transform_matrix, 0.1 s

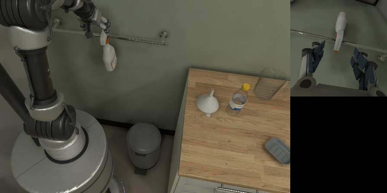R 424 332 339, 39 32 -86, -62 78 1, 78. Camera -1 -473 1069, 38 43 -82, 75 -66 0
matrix: -0.681 -0.621 0.389 0.424 -0.531 0.784 0.322 0.332 -0.505 0.013 -0.863 0.339; gripper: 0.078

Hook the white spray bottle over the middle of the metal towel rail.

matrix: -0.683 -0.621 0.386 0.418 -0.532 0.784 0.319 0.327 -0.501 0.013 -0.866 0.356
